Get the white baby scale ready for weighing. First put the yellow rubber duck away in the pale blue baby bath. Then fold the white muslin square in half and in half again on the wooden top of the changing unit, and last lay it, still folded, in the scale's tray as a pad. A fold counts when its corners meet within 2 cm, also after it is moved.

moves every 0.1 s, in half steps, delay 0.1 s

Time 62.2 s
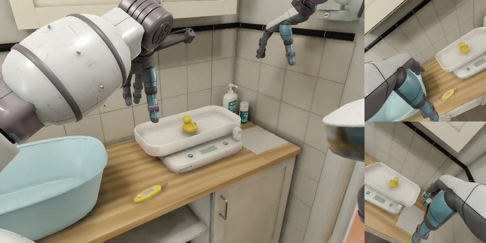C526 R583549484500600501449499586119t521486652i530630654m506630655e689515396 L472565409500600500551500414119t522514652i530370654m506370654e419553302

hold
L504504512t500497501i500503501m500504500
L509510529t500493501i500507501m500507500
L515518554t500490501i500510501m500510500
L519526577t500490500i500510500m500510500
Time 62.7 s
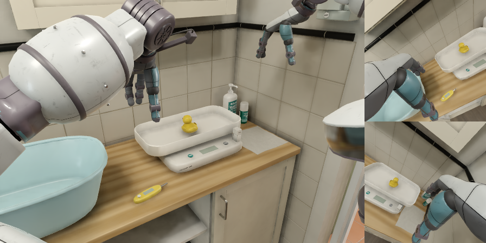C526 R583549484500600501449499586119t521486652i530630654m506630655e689515396 L474567415501600500551499414108t522506653i530378655m506377654e421553307

L525530592t500490500i500509500m500511500
L527534597t500490500i500510500m500511500e530502577
L528534599t500489500i500510500m500511500e535498576
L528532599t500494500i500509500m500505500
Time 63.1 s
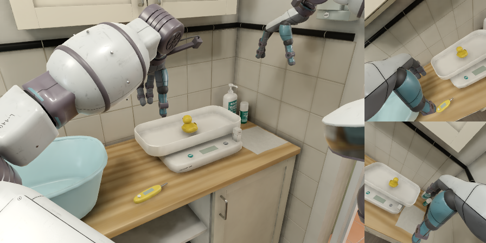C526 R583549484500600501449499586119t521486652i530630654m506630655e689515396 L479573434501600499551499414081t522493653i530391655m506391654e427554323

L528532599t500496500i500503500m500505500
L528534599t499500500i500499500m500501500
L526536600t500491500i500504500m500504500
L528534601t500499500i500501500m500502500e547510570
